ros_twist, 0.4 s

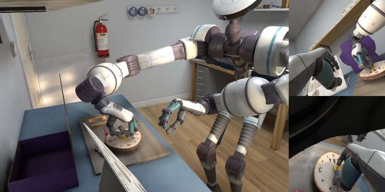R 796 -122 50, 1 0 -100, -63 77 -1, 6, tips 24 39 133, 26 77 135, 9 54 92. L 702 37 126, 81 -10 -58, -57 8 -82, 31, tips 21 -32 153, 30 -83 155, 6 -84 154. Base. Camera 1281 524 551, -64 -67 -37, -72 70 -2

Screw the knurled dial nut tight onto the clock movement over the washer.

right_twist: {linear: {x: 0.000, y: 0.001, z: 0.000}, angular: {x: 0.00, y: 0.00, z: -0.06}}
right_gripper: {position: 0.000}
right_thumb: {thumb_x: 0.002, thumb_y: 0.010, thumb_z: -0.003}
right_index: {index_x: 0.001, index_y: -0.013, index_z: -0.002}
right_middle: {middle_x: 0.000, middle_y: 0.000, middle_z: -0.011}
left_twist: {linear: {x: 0.000, y: 0.000, z: 0.000}, angular: {x: 0.00, y: 0.00, z: 0.00}}
left_gripper: {position: 0.031}
left_thumb: {thumb_x: 0.000, thumb_y: 0.000, thumb_z: 0.000}
left_index: {index_x: 0.000, index_y: 0.000, index_z: 0.000}
left_middle: {middle_x: 0.000, middle_y: 0.000, middle_z: 0.000}
cmd_vel: {linear: {x: 0.000, y: 0.000}, angular: {z: 0.000}}
